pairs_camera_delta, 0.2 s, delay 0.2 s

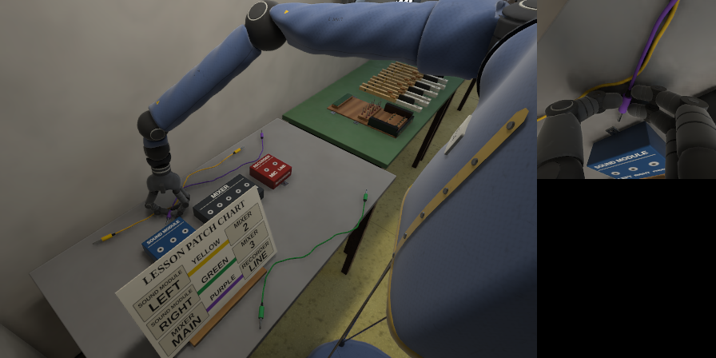R -356 124 1129, -1 84 55, 98 -9 15, 9, tips 0 -17 159, 15 16 160, -15 13 160. Base. Camera 1665, 4 -73 -69

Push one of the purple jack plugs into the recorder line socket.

position x=+0 y=+0 z=+0 rotation rx=-0.1 ry=+0.0 rz=+0.0 grip=-9 thumb thumb_x=+0 thumb_y=+4 thumb_z=-1 index index_x=+0 index_y=-4 index_z=-1 middle middle_x=+0 middle_y=-5 middle_z=-1 | base forward=+0 left=+0 turn_left=+0.0
